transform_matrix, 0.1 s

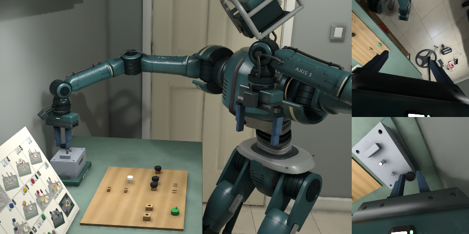R 546 -468 99, 0 -1 -100, 54 -84 1, 31. L 308 249 314, 0 0 -100, 0 100 0, 110. Base. Camera 1094 943 671, -58 -76 -30, -80 59 3
right matrix: 0.843 0.538 -0.004 0.546 0.538 -0.843 -0.013 -0.468 -0.010 0.009 -1.000 0.099; gripper: 0.031
left matrix: -1.000 0.000 0.000 0.308 0.000 1.000 0.000 0.249 0.000 0.000 -1.000 0.314; gripper: 0.110
base: 0.000 0.000 0.000

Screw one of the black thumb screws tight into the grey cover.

right matrix: 0.449 0.894 -0.001 0.545 0.893 -0.449 -0.015 -0.468 -0.014 0.006 -1.000 0.099; gripper: 0.037
